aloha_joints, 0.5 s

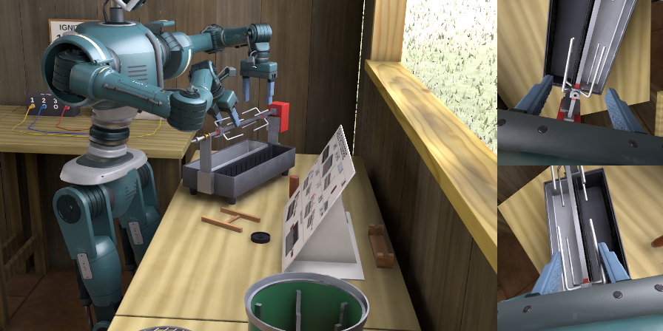R joints 77 0 -87 114 -121 66 34, 275 201 226, 9 61 -79, 99 -14 1, 51. L joints 133 92 -121 130 -83 100 119, 303 370 264, 0 0 -100, -99 17 0, 76. Torso joints 495. Base. Camera 1052 -1533 705, -36 88 -31, 92 38 2
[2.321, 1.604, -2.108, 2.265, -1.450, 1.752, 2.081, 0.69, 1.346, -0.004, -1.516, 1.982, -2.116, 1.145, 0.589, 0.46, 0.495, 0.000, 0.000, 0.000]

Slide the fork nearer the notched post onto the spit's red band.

[2.321, 1.604, -2.108, 2.266, -1.451, 1.752, 2.081, 0.69, 1.345, 0.002, -1.516, 1.991, -2.118, 1.147, 0.591, 0.69, 0.495, 0.000, 0.000, 0.000]
